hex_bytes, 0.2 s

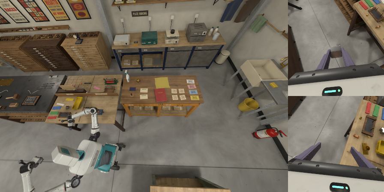R -1148 1418 367, -51 85 -12, -22 0 98, 128. L -1247 1259 -66, -48 86 17, 34 0 94, 44. Base. Camera 1601, -5 86 50, 100 6 0

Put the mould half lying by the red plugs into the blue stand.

800800800800800800000800800800800800800BF7B0E7D2664
